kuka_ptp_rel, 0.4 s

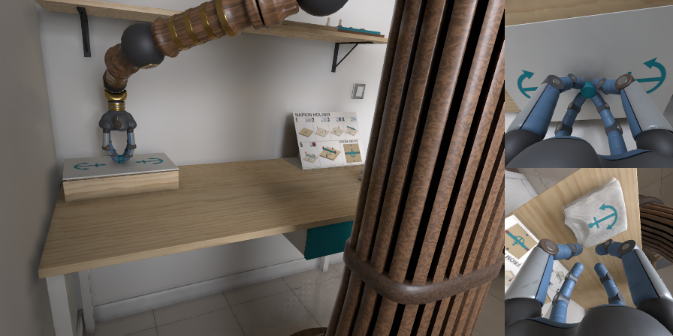R joints 95 84 -104 122 85 -78 -83, 465 -487 259, 0 14 -99, -35 93 13, 41, tips 0 -30 179, 30 0 179, 0 30 179, -29 0 179. L joints 55 71 -95 50 79 -75 -50, 748 625 114, -2 0 -100, -68 73 1, 23, tips 0 22 178, 23 0 179, 0 -21 179, -20 0 178. Torso joints 505. Base. Camera -528 668 498, 85 -41 -32, -41 -91 7

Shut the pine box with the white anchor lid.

R: GRIP(40.9)
L: PTP_REL {A1 -0.11, A2 -0.26, A3 0.01, A4 -0.30, A5 -0.14, A6 0.22, A7 -0.14}
L: GRIP(8.5)
